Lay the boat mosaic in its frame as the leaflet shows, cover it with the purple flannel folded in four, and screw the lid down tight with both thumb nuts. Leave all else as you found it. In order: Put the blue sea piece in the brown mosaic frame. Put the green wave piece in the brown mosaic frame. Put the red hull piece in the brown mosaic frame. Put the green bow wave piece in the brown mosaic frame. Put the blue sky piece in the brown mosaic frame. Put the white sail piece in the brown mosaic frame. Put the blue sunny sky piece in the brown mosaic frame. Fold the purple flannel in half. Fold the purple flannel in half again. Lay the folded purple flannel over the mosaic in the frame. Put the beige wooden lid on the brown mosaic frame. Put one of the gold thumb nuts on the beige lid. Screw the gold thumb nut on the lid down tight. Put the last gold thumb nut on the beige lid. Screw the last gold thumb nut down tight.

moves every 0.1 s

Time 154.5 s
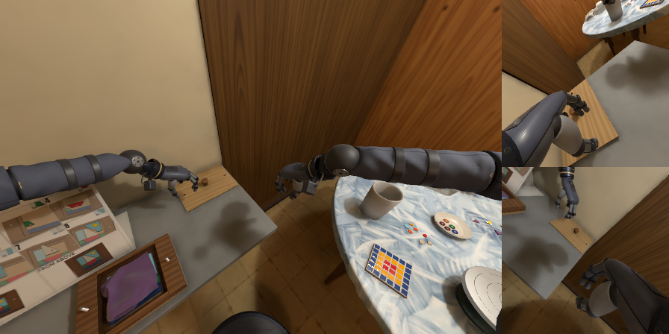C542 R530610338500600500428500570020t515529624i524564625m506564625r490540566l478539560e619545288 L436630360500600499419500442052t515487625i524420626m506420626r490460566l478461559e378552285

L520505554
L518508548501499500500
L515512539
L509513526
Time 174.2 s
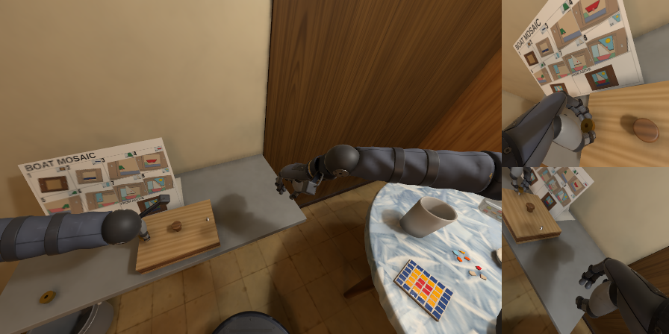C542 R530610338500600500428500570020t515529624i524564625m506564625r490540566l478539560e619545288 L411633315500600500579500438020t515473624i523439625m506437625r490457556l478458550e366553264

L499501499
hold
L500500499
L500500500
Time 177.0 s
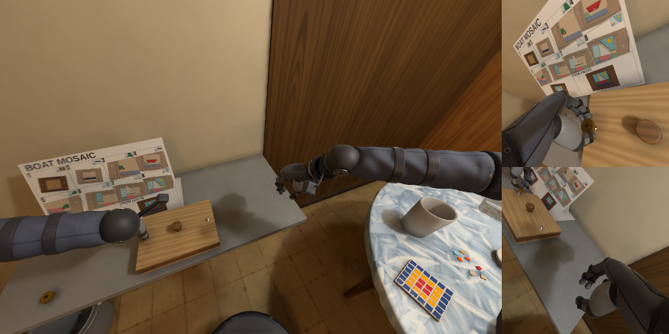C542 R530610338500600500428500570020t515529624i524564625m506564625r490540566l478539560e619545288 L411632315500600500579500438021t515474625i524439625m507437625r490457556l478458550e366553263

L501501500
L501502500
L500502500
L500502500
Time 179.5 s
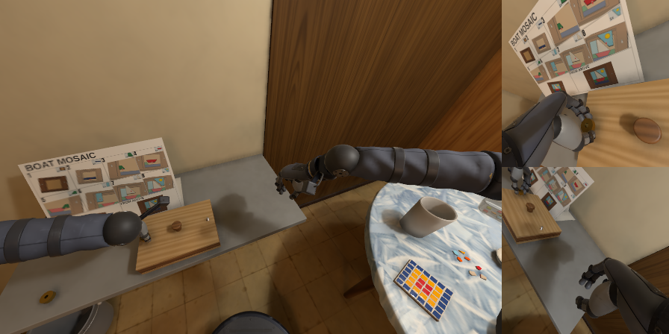C542 R530610338500600500428500570020t515529624i524565625m506564625r490540566l478539560e619545288 L411636315501600500579499439020t515473624i524439625m507436625r490457556l478458550e366554263

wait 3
L500500500
hold
L500499500
hold
hold
Re500499500 L500500500500511500500e495507484
L500500500501525500500
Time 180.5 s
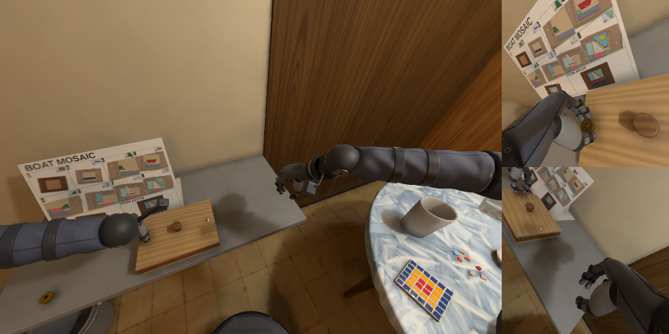C542 R530610338500600500428500570020t515529624i524564625m506564625r490540566l478539560e619545288 L411636314501600499571499430020t516473625i524439626m506437625r490457556l478458550e365555260

L501499500501538500500
L501499500501548500500
L500499500501548500500i498506498
L500500500501543500500
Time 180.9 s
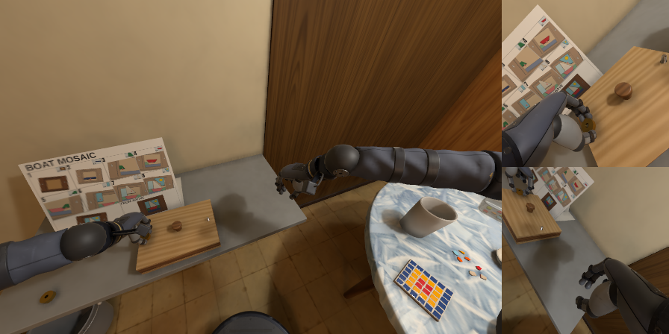C542 R530610338500600500428500570020t515529624i524565625m506564625r490540566l478539560e619545288 L411636314500600499511499401020t517473625i524439626m506437625r490457556l478458550e361556239

L500500500500539500500
Re500500499 L500499500500533500500e500495486
L499499500501528499500t498486496i499506498m500507497
L499500500501527499500
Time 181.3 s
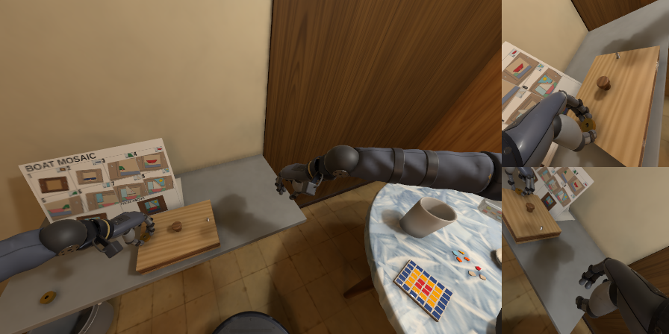C542 R530610338500600500428500570020t515529624i524564625m506564625r490540566l478539560e619546288 L411636314500600500463500407020t517473625i523438626m507437625r490457556l478458550e361555231

L499500501500527500500
L499500501500527500500
L499500501500527499500
L499499501500527499500
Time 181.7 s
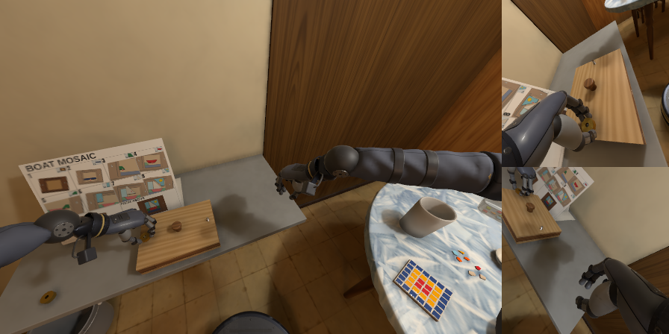C542 R530610338500600500428500570020t515529624i524564625m506564625r490540566l478539560e619546288 L411636314500600500429500430021t518473624i523438626m507437625r490457556l478458550e361555233

L499500501500530500500t496486497
L500500501500537500500
L500499502499544500500
L499500502499549499500
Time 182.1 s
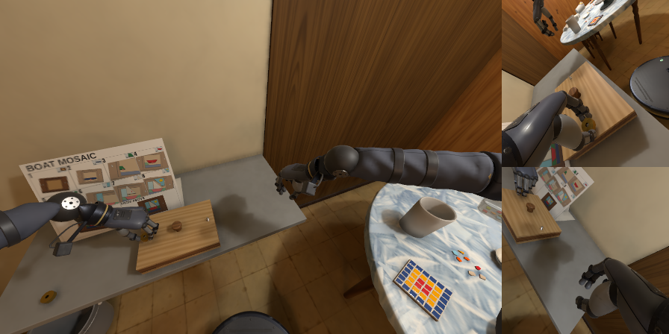C542 R530610339500600500428500570020t515529624i524565625m506564625r490540566l478539560e619546288 L411636314499600500402499481021t517473625i524438626m507436625r490457556l478458550e361556243

L500500502499553499500
L500500501499555500500
L501500502499555500500
L501500502499555500500
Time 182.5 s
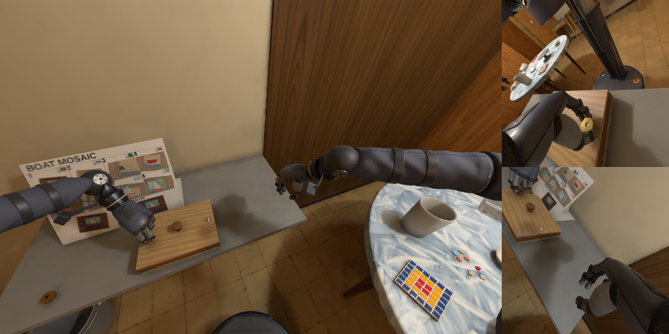C542 R530610338500600500428500570020t515529624i524564625m506564625r490540566l478539560e619546288 L411637314500600501419500559021t517472625i524437626m507436625r490457556l478458550e366560262

L501500502499555500500t496487496e518502542
L501500502499555500500
L501499502499554501500e518495533
L502499501499545501500
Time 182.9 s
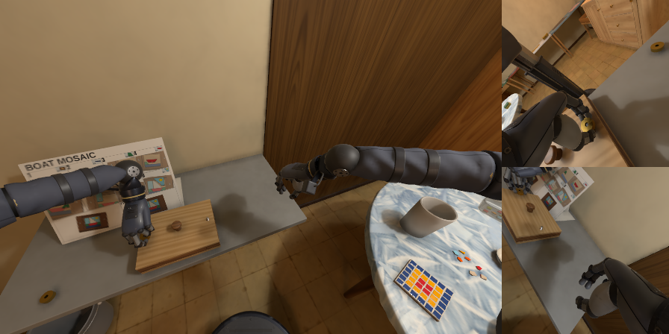C542 R530610338500600500428500570020t515529624i524564625m506564625r490540566l478539560e619546288 L410636314500600501486500599021t516472624i524437626m507435625r490457556l478458550e373559277

L502499501499533501500
L502499501499518501500
hold
L502499500500501500500
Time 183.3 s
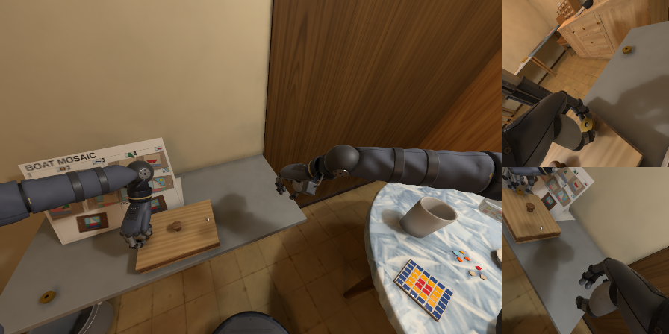C542 R530610338500600500428500570020t515529624i524564625m506564625r490540566l478539560e619546288 L410636314500600500509500600021t515472624i524437626m507435625r490457556l478458550e375559281

hold
L501500500
hold
hold
